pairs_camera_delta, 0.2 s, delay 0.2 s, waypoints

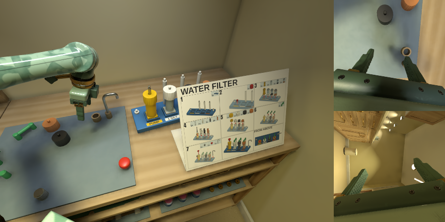R 113 746 218, -77 20 -61, 45 -51 -73, 110. L -301 -7 594, -30 68 67, -6 -71 70, 71. Base. Camera 1425, 0 -71 -71

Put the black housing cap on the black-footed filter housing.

R: position x=+0 y=+0 z=+0 rotation rx=+0.3 ry=-0.4 rz=+0.2 | L: position x=-77 y=+50 z=+7 rotation rx=-1.5 ry=-29.4 rz=-24.1 | base forward=+0 left=+0 turn_left=+0.0
